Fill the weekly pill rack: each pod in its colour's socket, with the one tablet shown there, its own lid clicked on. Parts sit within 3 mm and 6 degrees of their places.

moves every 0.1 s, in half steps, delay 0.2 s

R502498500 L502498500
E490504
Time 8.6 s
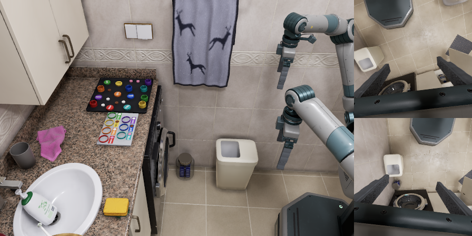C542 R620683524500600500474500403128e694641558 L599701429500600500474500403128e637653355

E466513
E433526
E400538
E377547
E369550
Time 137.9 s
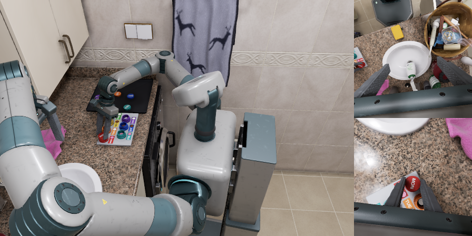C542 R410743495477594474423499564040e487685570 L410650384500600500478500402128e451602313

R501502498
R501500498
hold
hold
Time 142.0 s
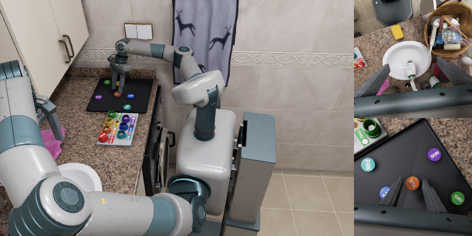C542 R413744587476594476429500571051e511684578 L409650385500600500478500402128e451602312

R501522498
hold
hold
hold
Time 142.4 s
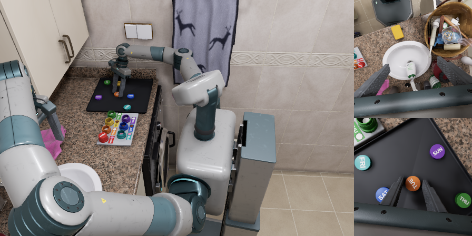C542 R413750587476594476429500571051e511687578 L409650385500600500478500402128e451602312

R501498498500502500477
hold
hold
hold
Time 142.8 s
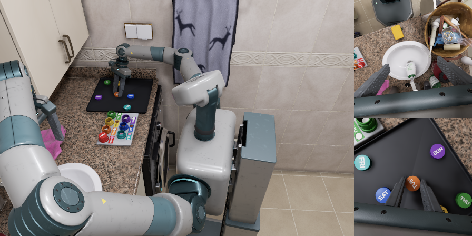C542 R413750587476594476429500571040e511687578 L409650385500600500478500402128e451602312

R501494498
R501474496
R501450493
R501426470499500502500
R502418444
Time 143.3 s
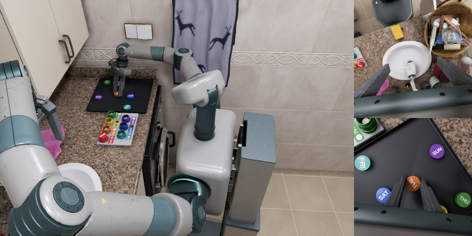C542 R413748587476594476430500571040e511687578 L409650385500600500478500402128e451602312

R501430408497502503500
R500452381496502505500
R499476362493504505500e519494505
R499490357492504506500e513496503
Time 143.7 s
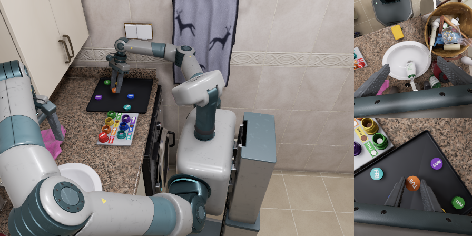C542 R413736577474594476430499572040e513683579 L409650384500600500478500402128e451602312

R498496354491504505500
R498498354492504506500
R498498354492504506500
R498498354492504506500
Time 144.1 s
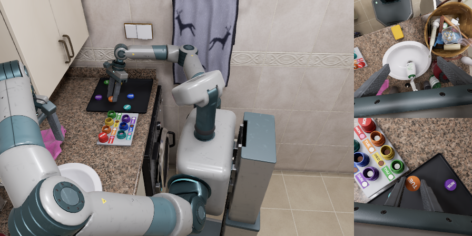C542 R412735554471592474432499574040e517682579 L409650385500600500478500402128e451602312

R500498352492504506500
R501500356493504505500
R500504371493504505500e458502491
R500508389e462502492
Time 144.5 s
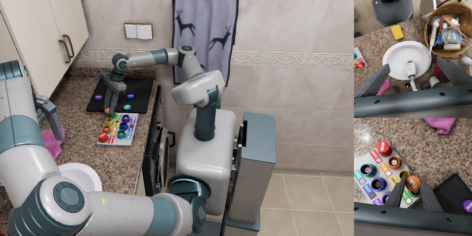C542 R412735530466590472434499576040e514683579 L409650385500600500478500402128e451602312

R501514420496502505500e468502492
R502520447
R502516473
hold
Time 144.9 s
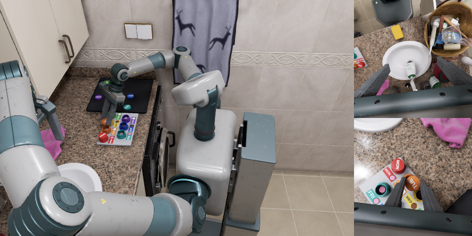C542 R412737512464588470436500577040e508684578 L409650384500600500478500402128e451602312

hold
hold
R501508498
R501516498
R501518498
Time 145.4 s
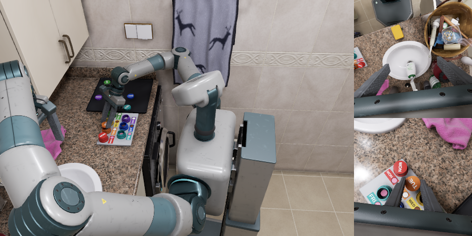C542 R412738510463588470436500577040e507685577 L409650384500600500478500402128e451602312

R500512497
R497506495
R494502492501500498500
R494500492505500494500
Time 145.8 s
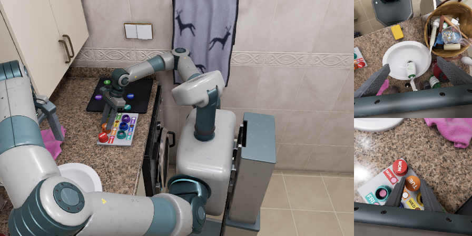C542 R412741510463588470436500577040e507686577 L409650384500600500478500402128e451602312

R498502493510500488500
R499508494514500483500
R500514497515500484500
R501520498
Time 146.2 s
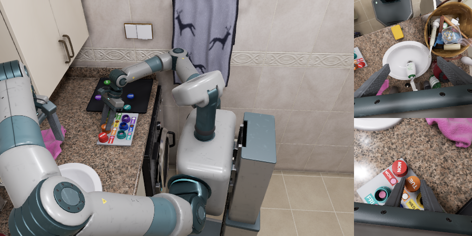C542 R411742509467590472436500577040e503685576 L409650385500600500478500402128e451602312

R503524500505500494500
R503526500
hold
R503514500
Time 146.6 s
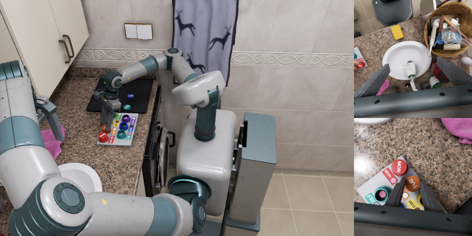C542 R411743509472594478436499577040e497684574 L410650384500600500478500402128e451602312

R501504498
R501500498
hold
hold
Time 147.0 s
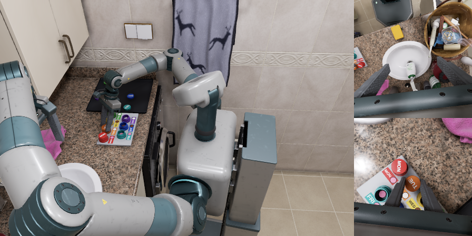C542 R411743509473594478436500577040e497685574 L409650384500600500478500402128e450602313

hold
hold
hold
R501502498500500500510
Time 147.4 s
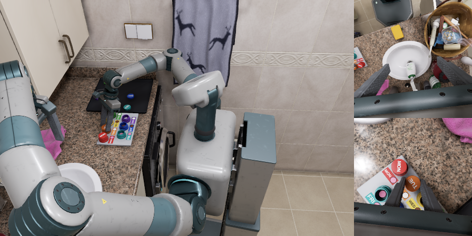C542 R411743509474594478436500577040e497684574 L409650384500600500478500402128e451602312

R501502498500500500508
hold
hold
R503486503
R502464507
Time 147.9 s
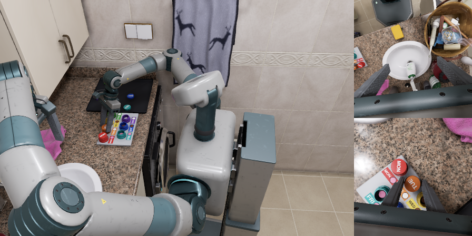C542 R411744509474594478436500577048e497685574 L409650384500600500478500402128e451602312

R502450530502506501500
R501448565502516501500
R502462602500526500500
R503476626500532500500e559492517
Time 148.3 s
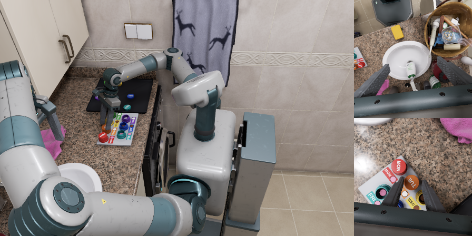C542 R411739511474594478436500577048e498683575 L409650384500600500478500402128e451602312

R501488638500536500503e560490515
R501496643500536500500
R501498643500536500500
R501498643502538501500
